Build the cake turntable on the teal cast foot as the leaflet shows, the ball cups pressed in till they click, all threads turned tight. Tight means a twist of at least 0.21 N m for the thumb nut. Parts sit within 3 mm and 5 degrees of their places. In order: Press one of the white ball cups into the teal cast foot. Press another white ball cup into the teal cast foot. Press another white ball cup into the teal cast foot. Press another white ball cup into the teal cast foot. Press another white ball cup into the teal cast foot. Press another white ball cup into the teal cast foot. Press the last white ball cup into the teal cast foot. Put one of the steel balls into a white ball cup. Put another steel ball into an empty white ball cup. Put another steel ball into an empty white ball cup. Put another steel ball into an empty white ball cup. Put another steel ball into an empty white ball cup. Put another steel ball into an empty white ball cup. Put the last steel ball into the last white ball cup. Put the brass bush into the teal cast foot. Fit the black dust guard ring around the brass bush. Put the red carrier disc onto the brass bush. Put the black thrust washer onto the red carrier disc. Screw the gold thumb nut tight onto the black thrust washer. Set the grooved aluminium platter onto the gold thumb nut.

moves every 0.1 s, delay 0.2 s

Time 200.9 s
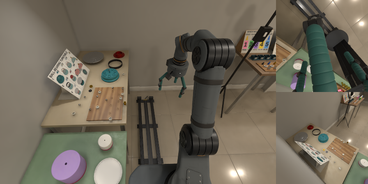C547 R554646390500600500600500504128e556553335

hold
B501500501
B503500504
B507500508
B510500512
B514500516
B517500519
B521499523
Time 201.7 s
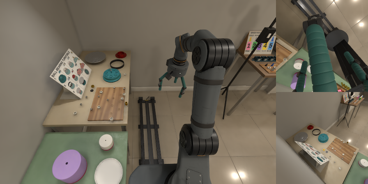C547 R554646391500600500600500504128e556553335

B524498527
B528498531
B531498534
B535496537
B539494540
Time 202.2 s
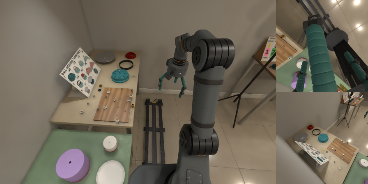C547 R554646391500600500600500504128e555553335

B543493544
B546491547
B549488549
B552485551
B555483553
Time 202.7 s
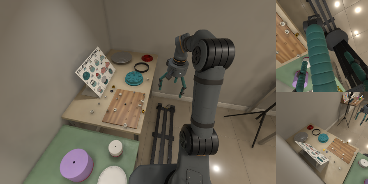C547 R554646391500600500600500504128e556553335

B557480556
B559475558
B561472559
B562468560
B561464562
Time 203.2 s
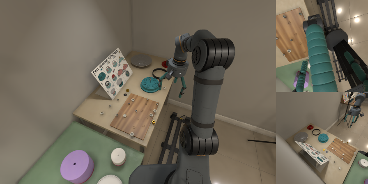C547 R554646390500600500600500504128e556553335

B561461563
B561457563
B559454564
B557451564
B554448564
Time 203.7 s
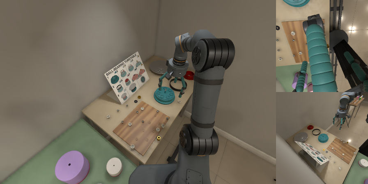C547 R554646391500600500600500504128e556553335

B551446563
B548444563
B545443562
B541443561
B536443560
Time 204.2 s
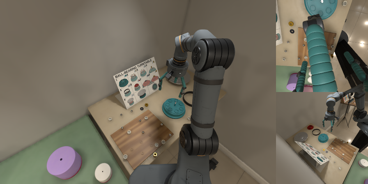C547 R554646390500600500600500504128e557553337

B532443559
B529445557
B525447554
B521448552
B518451550
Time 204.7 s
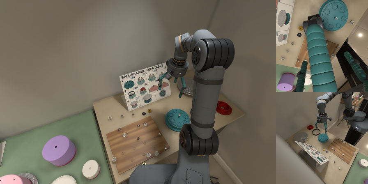C547 R554646391500600500600500504128e555554335

B515454547
B512457544
B509460542
B507464539
B506467535
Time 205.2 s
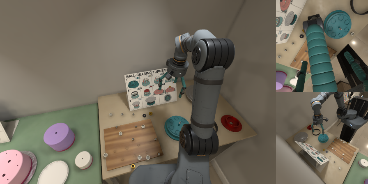C547 R554646390500600500600500504128e555553335

B504471532
B503474529
B502478525
B501482521
B501485517
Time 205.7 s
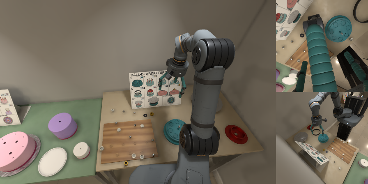C547 R554646390500600500600500504128e556553335

B501488513
B500492510
B500496506
hold
hold
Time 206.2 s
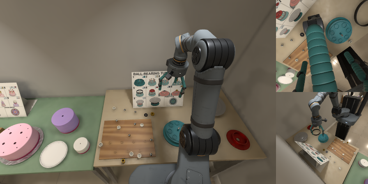C547 R554647390500600500600500504128e555553334

hold
hold
R504508490500500500460
R507518479500500500460
R511525471500500500460
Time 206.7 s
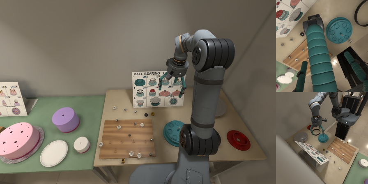C547 R554647390500600500600500504128e556553334

R513528466500500500460
R514531464500500500460
R513531463500500500460
R513531463500500500460
R513531463500500500460
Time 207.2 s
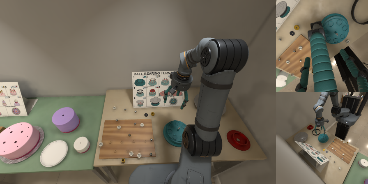C547 R560660375500600500600500504100e560551328

R514531463499500501460
R514530464499500501467
R512526469500500500500e514506506
R510522474e516509502
R509520476e517512498
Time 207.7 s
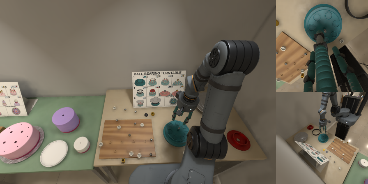C547 R568677355500600500600500504055e566551327

R510523472e517516495
R512527467e517520497
R511526469
R510522474
R509519478
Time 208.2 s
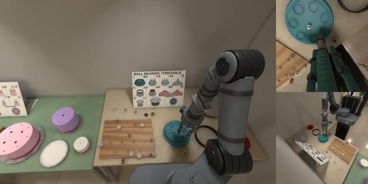C547 R574692338500600500600500504040e575561328

R509521477
R509524474
R508524477
R505521483
R503514491
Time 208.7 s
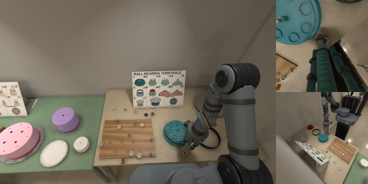C547 R579703326500600500600500504040e578570328

R501506497
hold
hold
R498508500
R495516500
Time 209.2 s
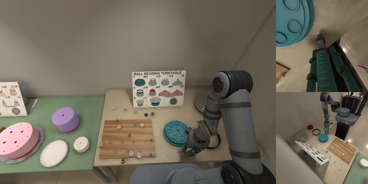C547 R580709321500600500600500504040e580577330

R495520501
R497518500
R499515500
R500510500
R500505500
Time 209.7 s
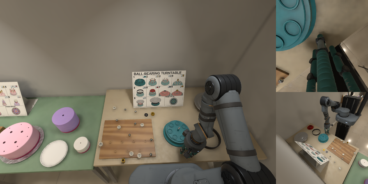C547 R579718321500600500600500504040e577587335

hold
hold
R500500499500500500474
hold
hold
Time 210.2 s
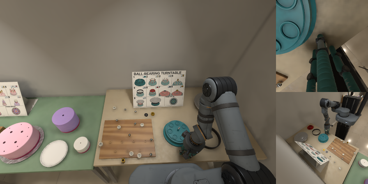C547 R579720321500600500600500504040e577589335

hold
hold
hold
hold
hold
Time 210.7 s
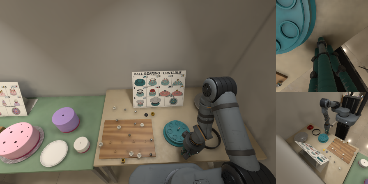C547 R579720321500600500600500504023e577589335

R500486502e502483487
R499471506e501465474
R496464518e501460471
R495466531
R494472540499500500500e500475488
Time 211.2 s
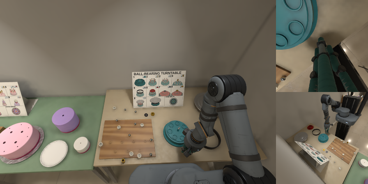C547 R578710325500600501600500504023e577578327

R493480541e498486494
R494493530e498500503
R497505519
R499508510
hold
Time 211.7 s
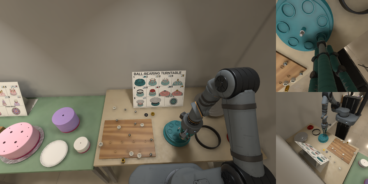C547 R575702341500600499600500504023e577571325

hold
hold
hold
hold
R503504500
